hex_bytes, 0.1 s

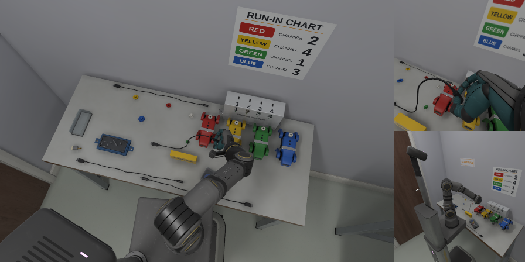R 66 998 377, -49 86 17, 29 -3 96, 1, tips 14 28 90, 16 46 92, 6 38 52. Base. Camera 1245, 0 92 38, 100 0 0

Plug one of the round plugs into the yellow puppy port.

88A86D81180F8E47F3FFF800800800800800800800800800800800800
